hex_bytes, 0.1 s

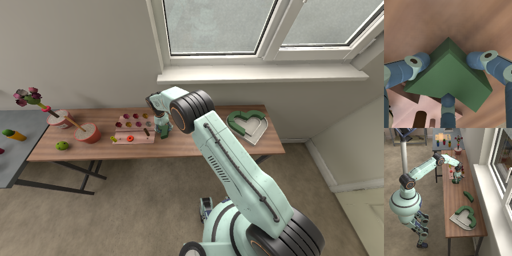R -183 726 459, 1 100 -1, 22 -1 -97, 47, tips 0 -31 147, 27 16 147, -28 16 148. Base. Camera 763, 0 84 53, 100 0 0

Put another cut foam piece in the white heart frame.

800800800800800800C57800800800800800800800800800800800800
